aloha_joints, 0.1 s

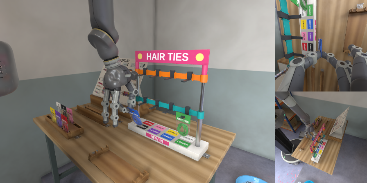R joints 33 39 23 127 -94 27 -90, 516 -148 156, 19 -22 -96, -84 47 -27, 0, tips 0 -12 175, 30 95 176, 0 8 178, -30 97 176. Torso joints 869. Base. Camera -41 -343 375, 93 26 -25, 26 -96 -1
[0.580, 0.686, 0.404, 2.212, -1.646, 0.477, -1.568, 0.00, 0.000, -0.012, 0.175, 0.030, 0.095, 0.176, 0.000, 0.008, 0.178, -0.030, 0.097, 0.176, 0.869, 0.000, 0.000, 0.000]

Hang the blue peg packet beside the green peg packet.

[0.644, 0.682, 0.354, 2.238, -1.930, 0.439, -1.356, 0.00, 0.000, -0.001, 0.170, 0.030, 0.095, 0.176, 0.000, -0.009, 0.169, -0.030, 0.097, 0.176, 0.868, 0.000, 0.000, 0.000]
